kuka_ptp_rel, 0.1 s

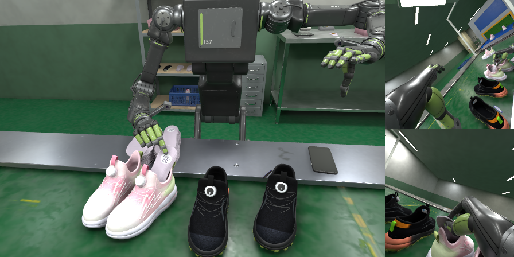R joints 5 23 -13 98 85 -17 -45, 545 -134 118, 59 55 -59, 65 11 75, 0, tips 16 41 124, 17 53 125, 7 45 63, -10 43 56, -22 42 51. L joints 39 91 -48 110 164 -26 -82, 470 307 295, 45 -44 -77, -54 56 -63, 96, tips 15 36 106, 21 -130 107, 4 -130 108, -13 -131 104, -31 -124 84. Torso joints 442. Camera 1147 39 513, -88 -13 -46, -13 99 -3

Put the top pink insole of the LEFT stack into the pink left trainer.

R: PTP_REL {A1 0.27, A2 -0.35, A3 0.11, A4 -0.82, A5 1.30, A6 0.21, A7 -1.97}
L: PTP_REL {A1 0.00, A2 -0.02, A3 0.01, A4 -0.01, A5 -0.05, A6 0.00, A7 0.05}
